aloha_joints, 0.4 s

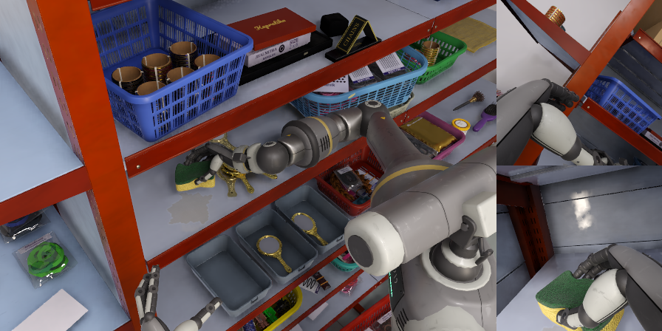R joints 43 78 -44 129 17 -62 130, 551 -320 1197, 72 36 -59, 57 -79 21, 45, tips 13 9 105, 18 66 105, 3 66 106, -11 64 103, -24 60 92. L joints 36 33 2 123 -82 55 -123, 452 116 1386, -19 -98 -1, -94 19 -28, 81, tips 13 10 103, 18 -89 104, 3 -89 105, -11 -90 102, -24 -88 86. Torso joints 329. Camera 319 477 1976, 9 -73 -68, -99 -14 2
[0.624, 0.574, 0.027, 2.148, -1.430, 0.967, -2.148, 1.00, 0.013, 0.010, 0.103, 0.018, -0.089, 0.104, 0.003, -0.089, 0.105, -0.011, -0.090, 0.102, -0.024, -0.088, 0.086, 0.747, 1.368, -0.768, 2.258, 0.296, -1.084, 2.269, 0.56, 0.013, 0.009, 0.105, 0.018, 0.066, 0.105, 0.003, 0.066, 0.106, -0.011, 0.064, 0.103, -0.024, 0.060, 0.092, 0.329]

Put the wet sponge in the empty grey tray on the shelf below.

[0.581, 0.608, -0.015, 2.116, -1.392, 0.917, -2.207, 1.00, 0.013, 0.010, 0.103, 0.018, -0.089, 0.104, 0.003, -0.089, 0.105, -0.011, -0.090, 0.102, -0.024, -0.088, 0.086, 0.539, 1.274, -0.569, 2.217, 0.280, -1.092, 2.171, 0.37, 0.013, 0.016, 0.105, 0.018, 0.063, 0.105, 0.003, 0.063, 0.105, -0.010, 0.063, 0.102, -0.023, 0.060, 0.092, 0.355]
